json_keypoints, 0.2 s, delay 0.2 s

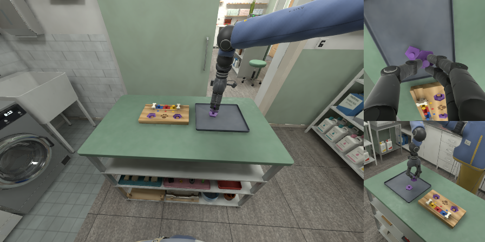R 789 -168 115, 0 0 -100, -96 29 0, 7, tips 0 -15 177, 15 15 178, -15 13 178. Base. Camera 141 0 556, 74 4 -67, 6 -100 0
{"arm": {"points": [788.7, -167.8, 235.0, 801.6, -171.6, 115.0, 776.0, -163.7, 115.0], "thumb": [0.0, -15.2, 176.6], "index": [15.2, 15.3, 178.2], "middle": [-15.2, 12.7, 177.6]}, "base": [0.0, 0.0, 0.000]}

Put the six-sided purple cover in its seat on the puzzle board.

{"arm": {"points": [777.0, -69.5, 235.3, 786.5, -72.1, 115.3, 767.8, -64.9, 115.3], "thumb": [0.0, -7.4, 173.7], "index": [15.2, 7.3, 175.3], "middle": [-15.2, 7.8, 175.7]}}
